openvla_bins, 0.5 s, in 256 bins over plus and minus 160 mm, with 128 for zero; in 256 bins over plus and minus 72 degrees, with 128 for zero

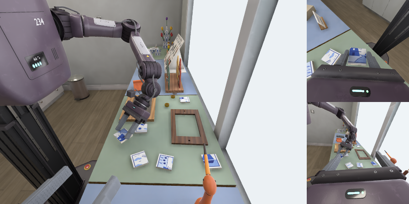R -114 130 237, 38 -46 81, 88 -9 -46, 110. L -122 121 577, -54 84 -10, -69 -37 62, 56. Base. Camera 482, -4 -84 -54

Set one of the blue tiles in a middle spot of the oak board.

128 128 128 128 128 128 255 131 107 157 126 98 108 111 128 128 128
